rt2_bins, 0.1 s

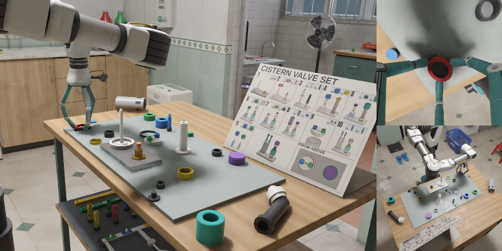R 388 112 828, 0 0 -100, -93 -38 0, 43, tips 0 -28 199, 24 14 199, -24 14 199. Base. Camera -204 -1025 1240, 66 68 -31, 72 -69 3

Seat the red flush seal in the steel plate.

0 128 128 128 128 128 128 217 128 128 128 128 128 128 128 128 128 128 128 128
